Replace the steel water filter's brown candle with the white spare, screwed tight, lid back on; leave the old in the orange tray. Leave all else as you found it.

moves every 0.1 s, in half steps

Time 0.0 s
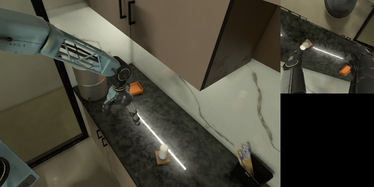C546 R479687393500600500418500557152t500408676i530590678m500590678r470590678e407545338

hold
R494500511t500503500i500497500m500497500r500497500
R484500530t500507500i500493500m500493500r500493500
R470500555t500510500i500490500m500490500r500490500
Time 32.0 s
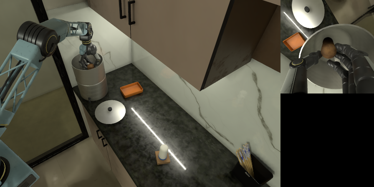C546 R414711524500600500400500509036t500473676i530531679m500533679r470510674e399600417

R489490497500414500500
R490490496501424499500
R496490496501454499500
R499490496
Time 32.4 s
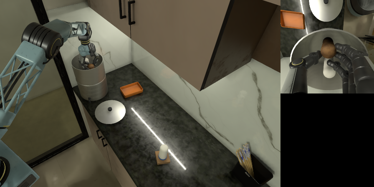C546 R412711525500600500414500449036t500473676i530530679m500533679r470510674e403601416

hold
hold
Rt500521492i500484496m500484496
R500488497t500506498i500495499m500495499
R501486496t500499500i500501500m500501500
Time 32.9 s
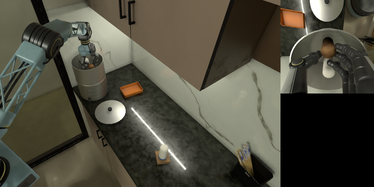C546 R412711525499600500414500449038t500472676i530531679m500533679r470510674e403601416

R501484496r500501500
R501476496i500501500m500501500r500502500
R500472497499504499500t500500499
R503468500499524499500t500497500i500503500m500503500r500506501
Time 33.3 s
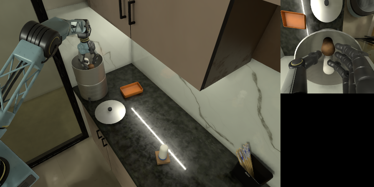C546 R412706524500600500412500452041t500470676i530532679m500535679r470512674e402599415

R506466503500548500500t500493500i500506499m500505499r500516503
R510476499500570500500t500490500i500508499m500508499r500522504
R510492496499584501500t500490500i500508499m500508499r500521503
R510500496499590501500i500505500m500504500r500514502
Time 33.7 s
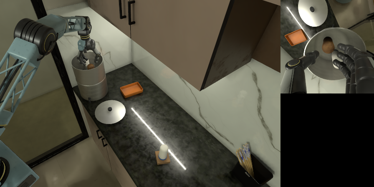C546 R414702524500600500400500496056t500462676i530540678m500542678r470532677e399596415

R510500496500592500500i500501500m500501500
R510498493500592500500i500499500m500498500r500504500e470488504
R508498492500592500500i500498500r500502500
R506500492500592500500m500497500
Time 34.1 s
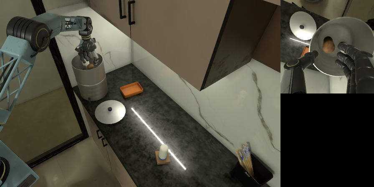C546 R416702522500600500427500568060t500459676i530540678m500542678r470539678e393594416

R504502487499592499500
R501500487499592499500m500498500
R500498489500592500500
R499498490500590500500
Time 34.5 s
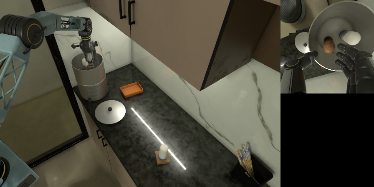C546 R416702520500600500488500599058t500458676i530540678m500540678r470539678e387591416

R499500487500590500500
R494500489500590500500
R493500490500590500500
R493500493500588500500
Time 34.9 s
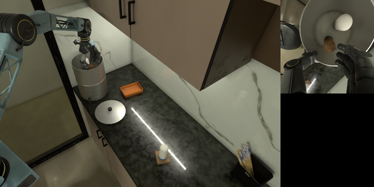C546 R415702518500600500554500584058t500458676i530540678m500540678r470539678e381589416

R490498496500586500500
R490498496500588500500
R490500496500588500500
R490500499500588500500
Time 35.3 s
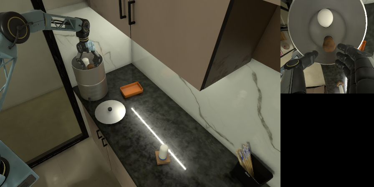C546 R413702517500600500594500533058t500458676i530540678m500540678r470539678e374588417

R490500501500588500500
R489500503500588500500
R490500504499588501500
R493500504500588500500
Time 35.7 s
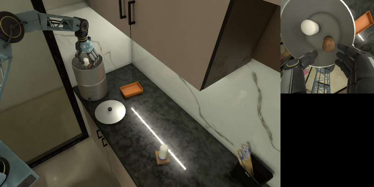C546 R410702518500600500594500467058t500458676i530540678m500540678r470539678e367590420

R493502507500588500500
R493500507500588500500
R496500510499588499500
R496500510500586500500
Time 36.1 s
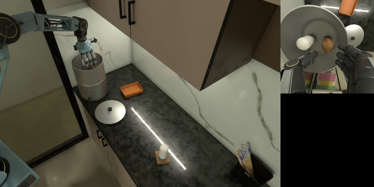C546 R409702520500600500554500416058t500458676i530540678m500540678r470539678e360593422

R499500510500586500500e473524516
R501498510500586500500e475526514
R503504508500582500500e480526514
R503512508500574500500
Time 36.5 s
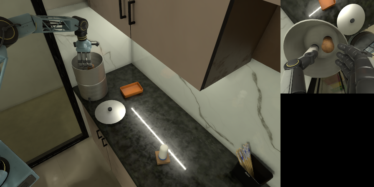C546 R409702522500600500500500400058t500458676i530540678m500540678r470539678e355599425

R504520507500558500500
R503534503500536500500
R501538501500516500500
R501534499500506500500
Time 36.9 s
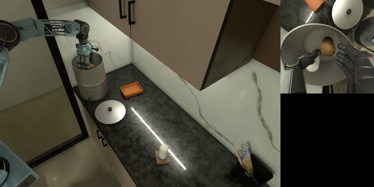C546 R410709523500600500470500405058t500458676i530540678m500540678r470539678e354604428

R501522499500500500500t500504500i500497500m500496500r500497500
R501508499500496500500t500507500i500494500m500493500r500493500
R500502497500494500500t500510500i500492500m500490500r500490500
R499500499501492499500t500511500i500490500m500489500r500489500
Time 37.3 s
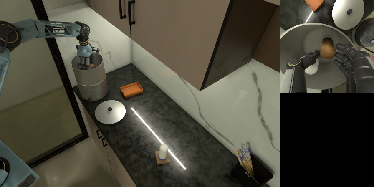C546 R410711523500600500472500404046t500464676i530534678m500534678r470533678e354605428

R499498499501488499500t500512500i500489500m500489500r500489500
R499498499500480500500m500500499r500489500
R500500497500466500500t500500499i500501499m500501499r500488500
R499500496500450500500t500507497i500495498m500493498r500499499
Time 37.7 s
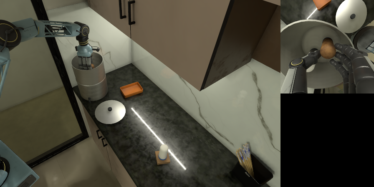C546 R409711522500600500492500400041t500469677i530531679m500533679r470518678e355604427

R497500492500436500500t500519494i500488497m500485497r500496498
R499500490500422500500t500530488i500482495m500480495r500492495
R500498489500414500500t500533486i500480494m500478494r500489495
R501498487500412500500
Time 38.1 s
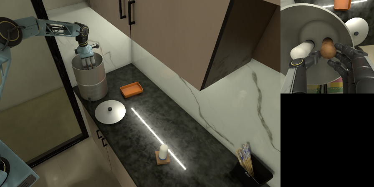C546 R409711520501600500550499413037t500472676i530530678m500532679r470510673e358599425

R501498487500412503500i500479494r500497499
R503498489500412503500
R506498489501412501500
R506498489500412500500e525482489
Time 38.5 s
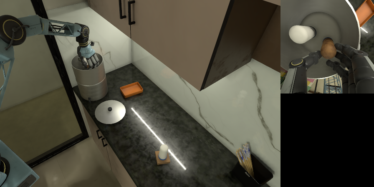C546 R411711518501600500593499463037t500472676i530530679m500532679r470506672e365595423

R507498490499412501500e527488490
R507498490500412503500i500477493m500476493r500506502
R508498492501412504500
R510498493500410503500
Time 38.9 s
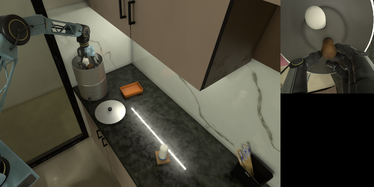C546 R413711518502600500596498528036t500473676i530531679m500533679r470507672e371593421

R511498494499408504500
R511498497499408504500t500529488r500500501
R510498499499408501500
R508498500499408501500
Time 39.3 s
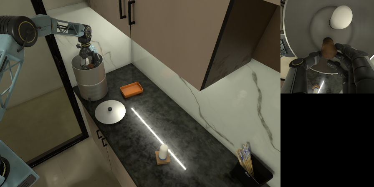C546 R415711519501600501556498583036t500473676i530531679m500534679r470509674e379592419

R507498501497408503500
R507498504497408503500
R504498504497408500500
R503498506497408500500
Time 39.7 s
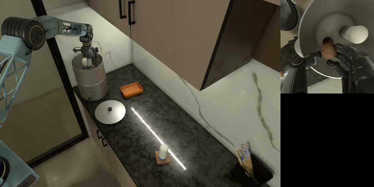C546 R416711521501600501490499599037t500473676i530531679m500534679r470509674e387594418

R500498506497408500500
R500498506497408500500
R497498506497408500500
R496498504497408500500
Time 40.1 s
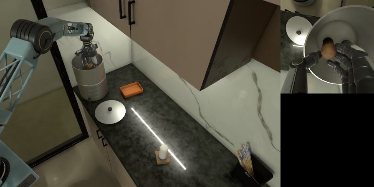C546 R416711523500600501428499570037t500473676i530531679m500533679r470509674e394597418

R494498503499408499500
R492496503499408499500
R492494503499408499500
R492492500499408499500
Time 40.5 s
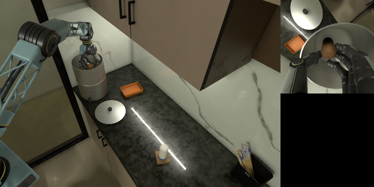C546 R414711524499600500401499516037t500473676i530531679m500533679r470509674e399600417

R490492499501408499500
R489490497501412499500
R490490496500426497500
R494490494499446499500
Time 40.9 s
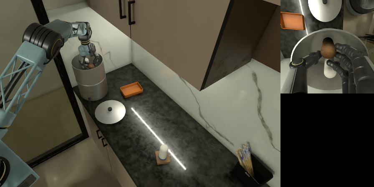C546 R412711524500600500414500449037t500472676i530530679m500533679r470509674e403601416

R499490496500472500500
R500490497
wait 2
R500488497t500520493i500485496m500484496
Rt500505499i500496499m500496499
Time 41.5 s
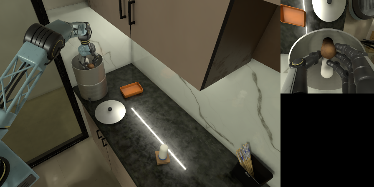C546 R412711524499600500418499443037t500472676i530530679m500533679r470509674e404602416

R500486497t500499500i500501500m500501500
R501484496r500501500
R501476499t500500499i500501500m500501500r500502500
R501472499500504500500t500500499
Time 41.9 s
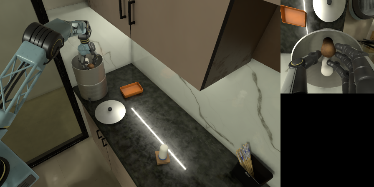C546 R412708524500600500418500443041t500470677i530532679m500535679r470510674e404600415

R503468500500524500500t500497500i500503500m500503500r500504501
R506466500499548499500t500493499i500506499m500505499r500515502
R507476499499568499500t500491500i500508499m500508499r500523504
R510492496500582500500t500490500i500508499m500508499r500523503
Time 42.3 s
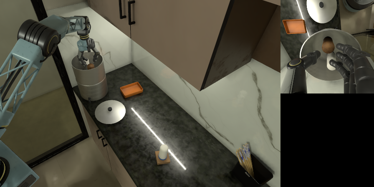C546 R413701524500600500404500472051t500465676i530537678m500539679r470523676e401597415

R510500493500590500500t500493500i500505500m500504500r500516502
R508498492500590500500i500501500m500501500
R506498492500590500500i500499500m500498500
R504500490500590500500i500498500m500497500r500502500
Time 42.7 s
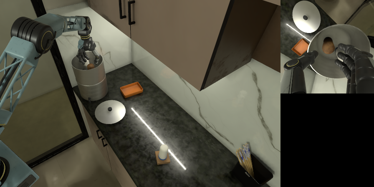C546 R414701523500600500408500539061t500458676i530541678m500543678r470538678e397594415

R503502492499588501500m500497500
R500500492500588500500m500497500
R499498493500590500500
R497496492500590500500
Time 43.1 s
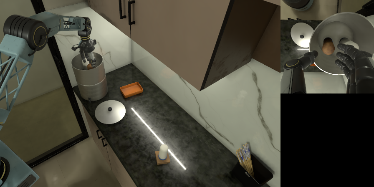C546 R415701521500600500453500588058t500458676i530540678m500540678r470539678e391591415

R496500493500588500500
R496502496500588500500
R494500497500590500500
R496498499499590501500
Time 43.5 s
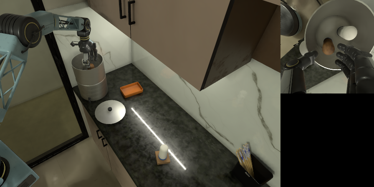C546 R413702520500600500519500598058t500458676i530540678m500540678r470539678e385590416

R496498499499588501500
R496504501500584500500
R496510504499578499500
R497520503500560500500e472514514
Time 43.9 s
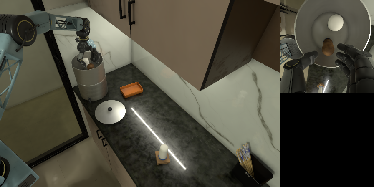C546 R413702520500600500574500568058t500458676i530540678m500540678r470539678e379591418

R499534501500536500500e482516513
R500538500500516500500
R500532500
R500522500t500503500i500497500m500496500r500497500
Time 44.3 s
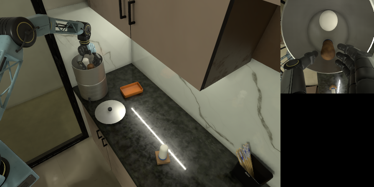C546 R412710521500600500584501554058t500458676i530540678m500540678r470539678e377594421

R499510499501498499500t500507500i500493500m500493500r500494500
R500502497500494500500t500510500i500490500m500490500r500491500
R500498497500492500500t500512500i500489500m500498500r500489500
R500500500500488500500t500512500i500489500m500500499r500488500
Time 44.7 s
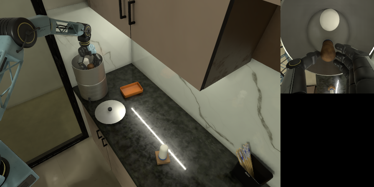C546 R413711520500600500582500557045t500466676i530530678m500536679r470531678e377595421

R499500499500480500500t500501500i500488500r500488500
R501500499500468500500t500499499i500488500r500489500
R503500500500452500500t500506498i500498499m500496499r500499499
R501500499500434500500t500520494i500496497m500490498r500496498
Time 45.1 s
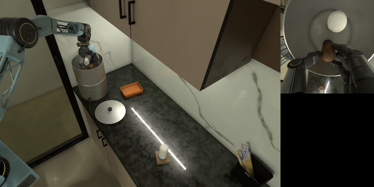C546 R412711520500600500566500575046t500468676i530520679m500537678r470519678e379594420

R501500499500420500500t500531489i500491495m500485497r500492496
R503498500500412500500t500533486i500486494m500482495r500489495
R501498501500410500500i500486495m500480496r500491497
R500498503501410501500i500486495m500479495
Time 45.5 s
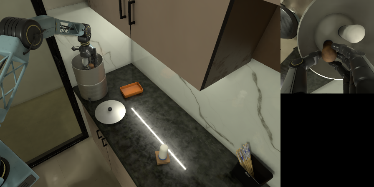C546 R413711520500600500508500600042t500473675i530521677m500538678r470515675e385594418

R500498503501410501500
R500498503500410500500m500478495
R497498503500410500500
R496498501500410500500
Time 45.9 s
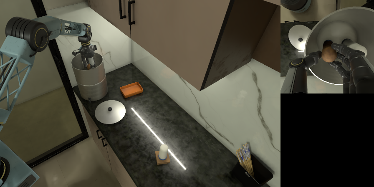C546 R414711520500600500444500583042t500473675i530520677m500538678r470515676e392594416

R496498501499410501500
R494496500499408501500
R497496500500410500500
R500494500500410500500
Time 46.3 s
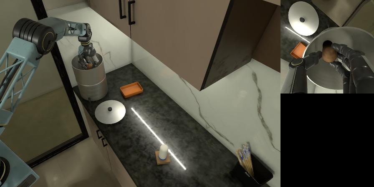C546 R413711521500600500404500528042t500474675i530521677m500539679r470516676e398596415

R499492501499410501500
R500494500499412501500
R500498500500426500500
R501498499500442500500
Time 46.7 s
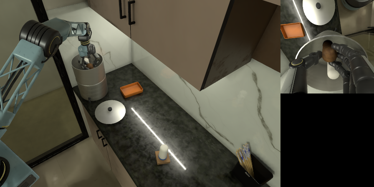C546 R413710521500600500404500471042t500474675i530521677m500539679r470516676e404598414

R500498500500468500500
R500498500500490500500
R500498500
Rt500528488m500476493
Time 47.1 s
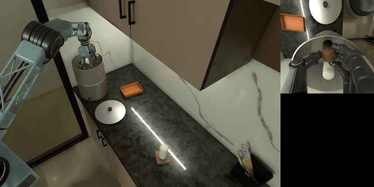C546 R413710521501600500412500452042t500474675i530521677m500539679r470516676e405598413

R500494500
R500478500
R500456500
R501428499
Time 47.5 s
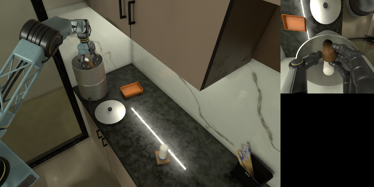C546 R413704521501600500412500452042t500474675i530521677m500539678r470516676e405596413

R500408497
R500392500
R501390499
R511396500500504500500
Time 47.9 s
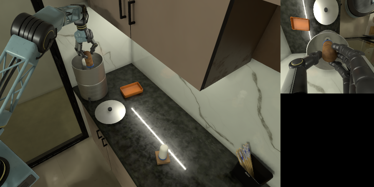C546 R413681521501600500412501453042t500474675i530521677m500539678r470516676e402588408

R527412499501508499500
R551440497506516494500
R574472497510526490500
R592500498514534489500
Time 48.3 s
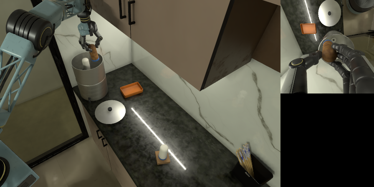C546 R426670521506600506406508467042t500474675i530521677m500539678r470516676e403584404

R599522500520540486500
R595550498524542484500
R579572500525540486500
R565588503527538487500
